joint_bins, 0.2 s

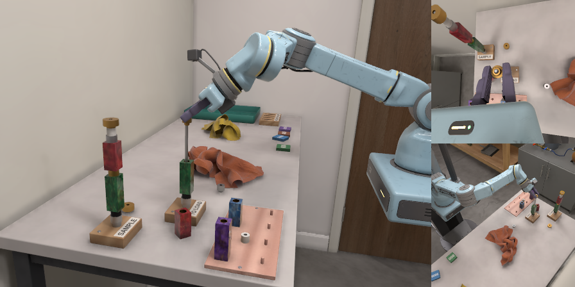R joints 7 70 87 95 87 -93 114, 646 338 239, 76 12 -64, 15 -99 -1, 19. Torso joints 525. Base. Camera 420 1055 399, 21 -93 -29, -97 -23 3

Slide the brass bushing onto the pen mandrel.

128 129 127 128 127 129 129 0 128 128 128 128
